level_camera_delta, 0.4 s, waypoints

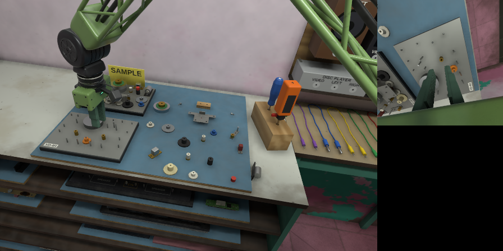R -231 476 582, -1 100 0, -24 0 -97, 22. Base. Camera 556, 5 62 78, 100 -8 0

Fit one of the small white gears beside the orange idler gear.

R618514574500490500500 B500500500
